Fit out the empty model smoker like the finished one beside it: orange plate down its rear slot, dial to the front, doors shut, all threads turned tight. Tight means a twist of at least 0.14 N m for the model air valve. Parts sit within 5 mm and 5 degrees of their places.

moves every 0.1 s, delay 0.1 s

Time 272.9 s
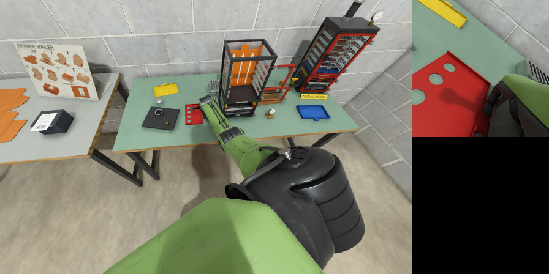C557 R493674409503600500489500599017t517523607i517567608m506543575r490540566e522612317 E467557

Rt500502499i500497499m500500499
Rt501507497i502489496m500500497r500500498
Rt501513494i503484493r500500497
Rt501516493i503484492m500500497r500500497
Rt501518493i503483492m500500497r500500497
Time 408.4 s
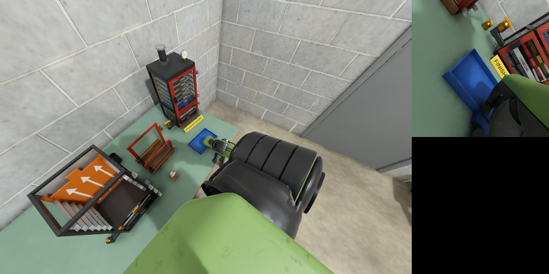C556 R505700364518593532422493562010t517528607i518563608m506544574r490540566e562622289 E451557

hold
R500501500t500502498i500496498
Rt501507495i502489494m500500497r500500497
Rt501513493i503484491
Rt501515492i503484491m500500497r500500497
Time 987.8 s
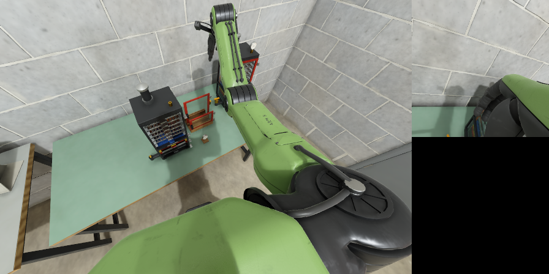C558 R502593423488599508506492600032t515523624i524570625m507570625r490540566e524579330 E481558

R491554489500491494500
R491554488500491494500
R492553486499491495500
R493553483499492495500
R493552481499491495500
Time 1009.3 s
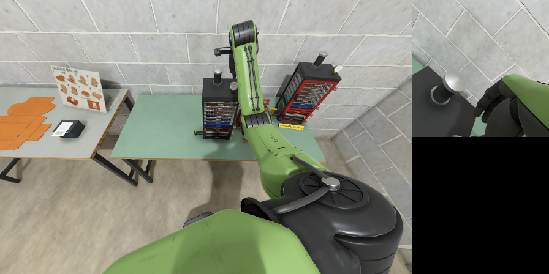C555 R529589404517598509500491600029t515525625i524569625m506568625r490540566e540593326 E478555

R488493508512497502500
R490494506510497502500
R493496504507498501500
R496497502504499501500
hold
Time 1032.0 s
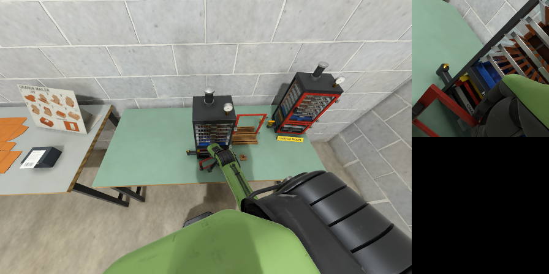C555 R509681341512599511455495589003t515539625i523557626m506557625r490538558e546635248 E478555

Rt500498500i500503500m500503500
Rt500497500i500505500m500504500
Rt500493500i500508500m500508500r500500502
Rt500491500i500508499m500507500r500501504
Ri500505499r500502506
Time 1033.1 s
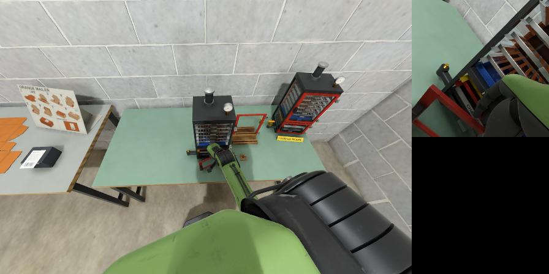C555 R508681341512599511455495589025t514527625i523567625m506567625r490540566e545635249 E478555

R500493500
R500487500
R500485500
R500487500
R500491500
hold
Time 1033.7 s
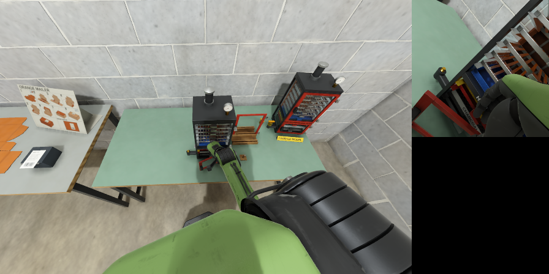C555 R508676341512599511455495589025t514527625i523567625m506567625r490540566e546635249 E478555

hold
hold
R501502498503501503500t501507500i500495500m500495500
R502504495505503506500
R503504490507504509500t500507500i500495500m500495500
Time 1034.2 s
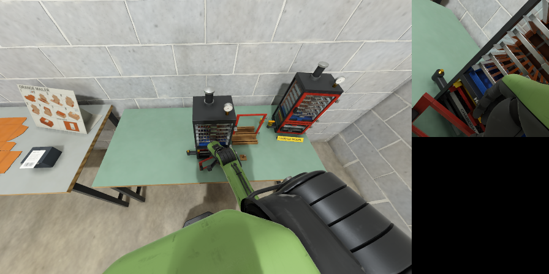C555 R509675341510599513456492590020t515530625i524565625m506564626r490540566e546635248 E478555

R503503488509504511500t500506500i500495500m500495500
R503502486509504512500t500506500i500495500m500495500
R502501485509504513500t500506500i500495500m500495500
R502500486509503512500t500506500i500495500m500494500
R502500487508501510500t500505499i500495500m500494500
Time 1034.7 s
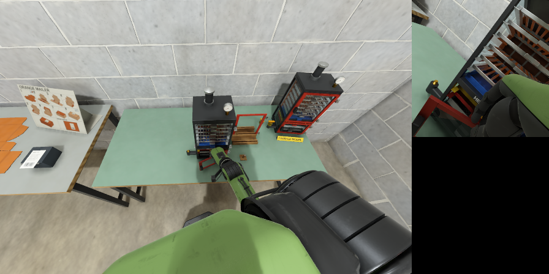C555 R509676335492596528467471590003t515539625i524557626m506556626r490540566e553632236 E478555

R502503492508500507500i500494500m500495500
R501506496509499505500t500503499i500498499m500499499
R501507499509498504500t501509497i499496498m500496497r500500499
R501507498509498503500t501510496r500500497
R502506496509498503500t500505498i500499499m500498499
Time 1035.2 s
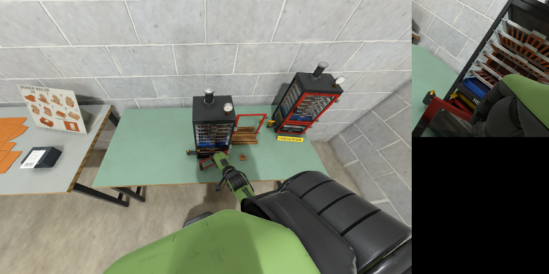C555 R510678332481589542470454584000t515544624i524553625m506552625r490540565e558629229 E478555

R502506495509498503500t500504499i500499500r500500497
R502505496508498503500r500500497
R501505498508498502500t500504499r500501498
R499505502508499502500i499498499
R497506506508499503500
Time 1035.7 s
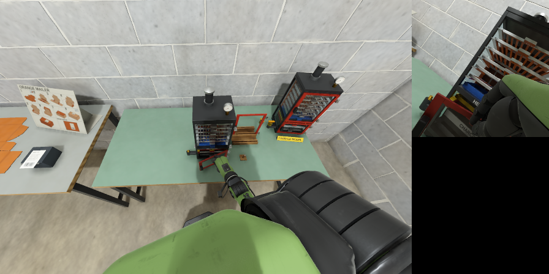C555 R510681331475581554469441575000t515544624i524553626m506552625r490541561e559628227 E478555

R495505510507500503500
R493504513507500502500
R491502520505501502500
R490501524503501502500
R492500525
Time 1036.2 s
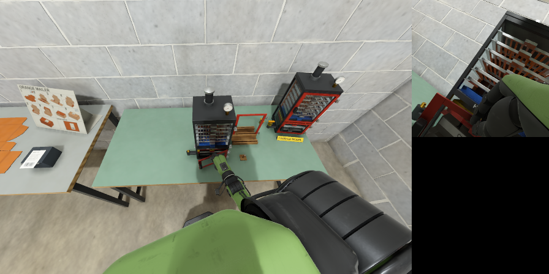C555 R507682339472573563472431567000t515544624i524553625m506552625r490541561e554631232 E478555

R494500521501501501500
R497500515
R498500510
R499500505
hold
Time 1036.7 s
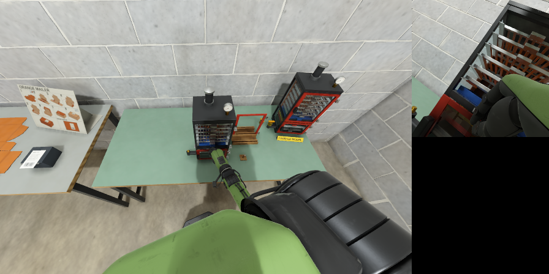C555 R505682347472572564474430567000t515543624i524553625m506550624r490541561e551634240 E478555

hold
R500496490
R501493478499499500500
R502491472
R502491474
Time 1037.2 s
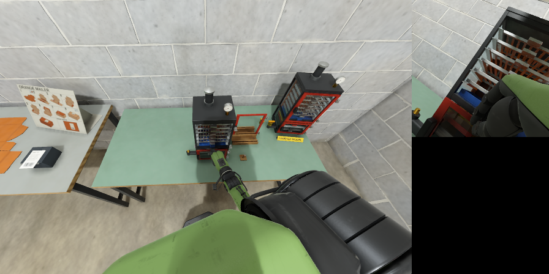C555 R505681341472572563474431567000t515544624i524553625m506552625r490541561e552633236 E478555

R501494484
hold
hold
hold
R502510495497500499500t500503499m499499500
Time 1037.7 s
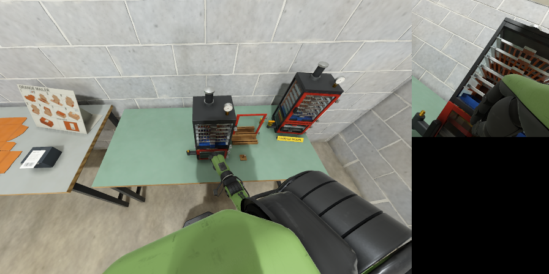C555 R505679336471572563473431567000t515544624i524553625m506552625r490541561e553631229 E478555

R504521489494501497500t500498499i500502500m500503500r500500501
R507533483490501495500t500489501i501510501m500510501r500499504
R508538480489501494500t500484500i500509500m500511500r500499505
R508534481490501494500t500485500i500512500m500513500
R506525485492500496500
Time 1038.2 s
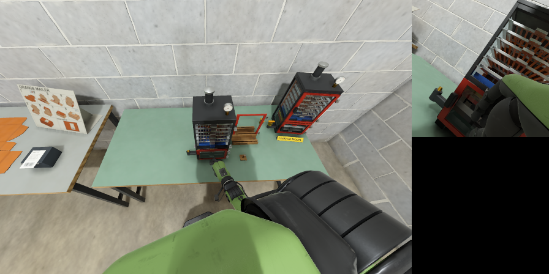C555 R508693329477582553470442576015t515532625i524562625m506562625r490540565e552631228 E478555

R503513492495500497500
R501505497498500499500
hold
R500500500
B500500499
B501500490
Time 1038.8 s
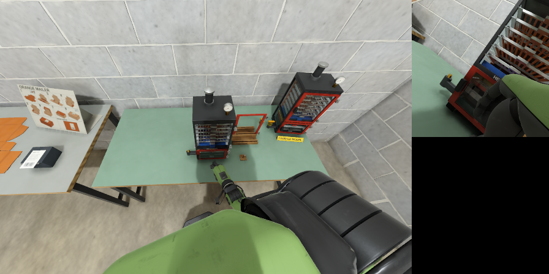C555 R509698326480585548468448579028t515526624i524568625m506568625r490540566e552630227 E478555

B501500473
B502500453
R501500500 B503500440
B504500436
B503500439
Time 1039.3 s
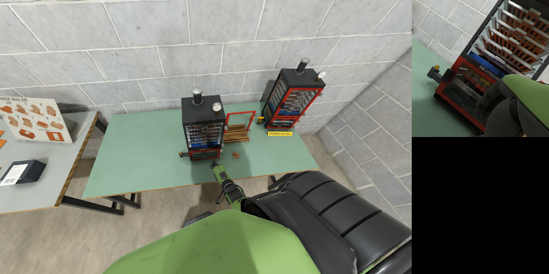C555 R509698326480585548468448579028t515526624i524568625m506568625r490540566e552630227 E478555

B503500450
B502500468
B502500485
R499500500 B507500486
B518500472
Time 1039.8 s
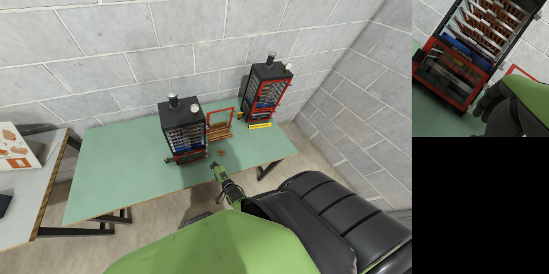C555 R510698326480585548468448579028t515526624i524568625m506568625r490540566e552630227 E478555

B528499451
B534498436
R500501502 B536498431
B535498437
B528498448
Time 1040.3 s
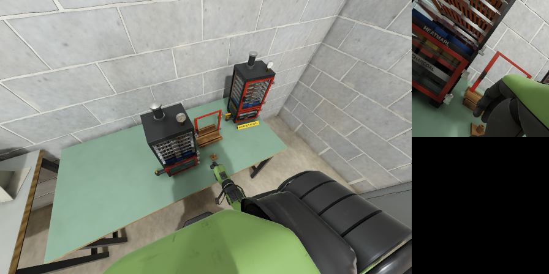C555 R510698325480585548468448579028t515526624i524568625m506568625r490540566e552630227 E478555

B518499465
B507499485
hold
R499499499
hold
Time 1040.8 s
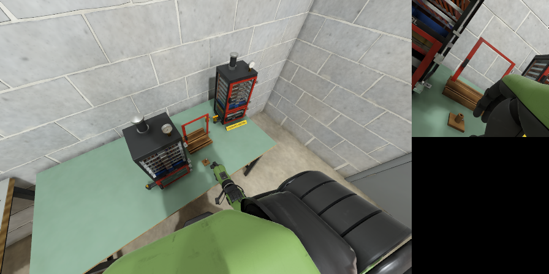C555 R510698325480585548468448579028t515526624i524568625m506568625r490540566e552630227 E478555

hold
hold
hold
hold
R498498511499500499500 B500500500
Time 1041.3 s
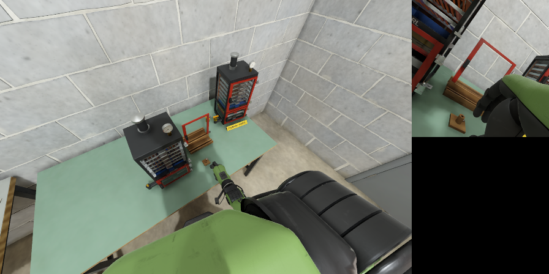C555 R509698326480585548468448579028t515526624i524568625m506568625r490540566e552631227 E478555

R495496525497500497500
R492491540496500495500
R491488547495501494500
R491482551494501494500
R492478551494501493500
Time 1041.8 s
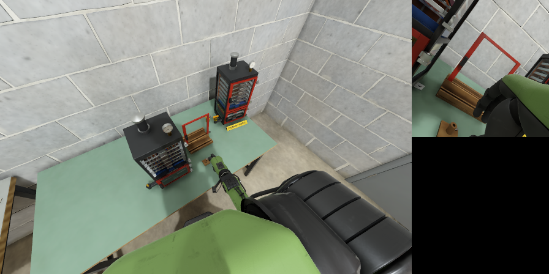C555 R507695339485589544466454582028t515526624i524568625m506568625r490540566e549633238 E478555

R494474550494501493500
R495471549494502493500
R496467546493502494500
R497463543493502494500
R499460539493503493500
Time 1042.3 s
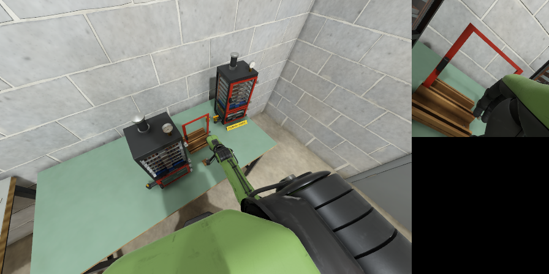C555 R504682364497594534464467587028t515526624i524568625m506568625r490540566e544635260 E478555

R501457536493503494500
R502454532493503494500
R502452529493503494500
R504450525493503495500
R505448520493504495500
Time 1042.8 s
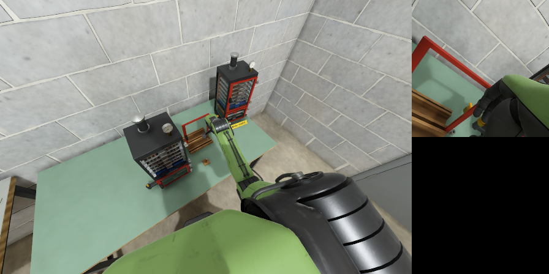C555 R504659381509597522465482592028t515526624i524568625m506568625r490540566e538630283 E478555

R506447516493504496500
R505448512493503496500
R497457510493500496500
R485471509493496497500
R471497508495492499500
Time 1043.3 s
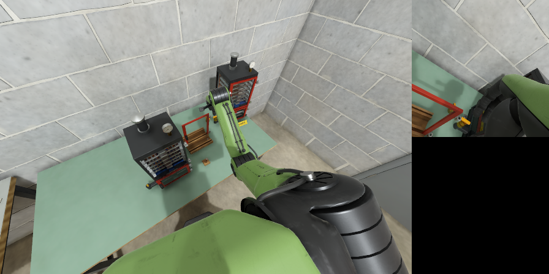C555 R506634389517598510469496595028t515526624i524568625m506568625r490540566e532620302 E478555

R461519506498489500500
R457530503499487501500
R459528501500488501500
R467522499501490501500
R476516499501493501500
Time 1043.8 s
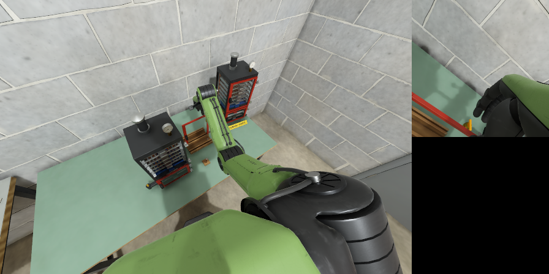C555 R488641392516598507452501588028t515526624i524568625m506568625r490540566e520616304 E478555

R486509499
R494503499
R498500499
hold
hold
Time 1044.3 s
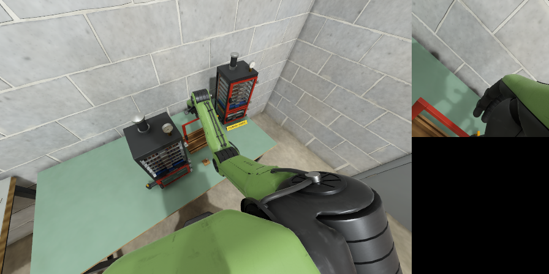C555 R481645391514599509447500585028t515526624i524568625m506568625r490540566e516616303 E478555

hold
R500506501501500500500
R501512501
R501518500501501501500
R501520500
R500521500500500500500
